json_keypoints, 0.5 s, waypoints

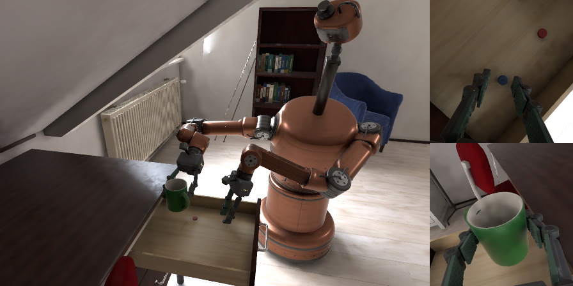R 733 -534 187, 93 -8 -36, -9 -100 1, 76. L 634 -364 43, 15 -30 -94, -87 -50 2, 41. Camera 1453 -246 742, -89 -18 -42, -20 98 1
{"right": {"points": [621.6, -524.6, 229.6, 737.3, -486.6, 186.4, 729.1, -582.2, 187.0]}, "left": {"points": [615.4, -328.1, 155.8, 607.6, -379.2, 43.4, 660.1, -349.1, 42.3]}}

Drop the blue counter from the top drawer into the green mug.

{"right": {"points": [618.7, -524.6, 223.8, 734.6, -490.8, 182.1, 727.0, -578.1, 182.3]}, "left": {"points": [611.5, -329.5, 150.5, 605.8, -379.6, 37.4, 658.3, -349.6, 37.7]}}
